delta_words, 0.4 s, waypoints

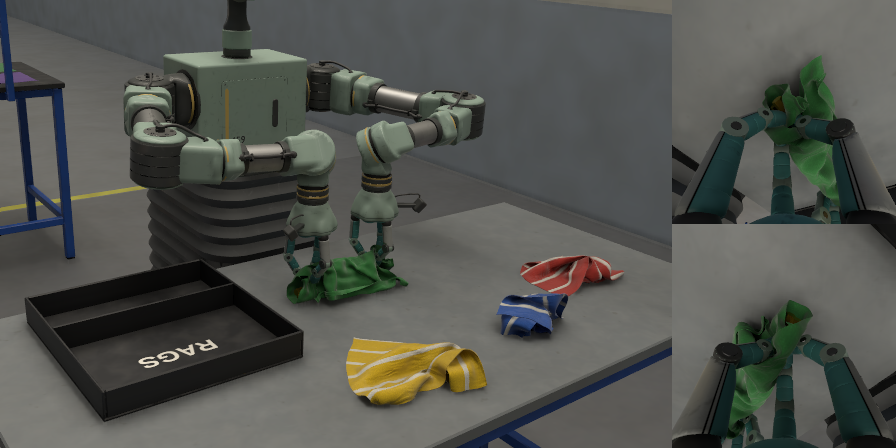R -25 608 1387, 0 100 0, -59 0 81, 0, tips 0 -12 145, 8 2 143, -2 2 144. L 96 609 1481, 0 100 0, 59 1 -81, 2, tips 0 12 144, 10 1 143, 0 -4 142. Base. Camera 655, 1 34 94, 100 -4 0

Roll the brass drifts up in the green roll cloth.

R up 8 away 1 tipaway 0 open 20t500520487i476489481m526484476 L up 8 away 1 open 14t500481488i474508482m519515482 B500500500
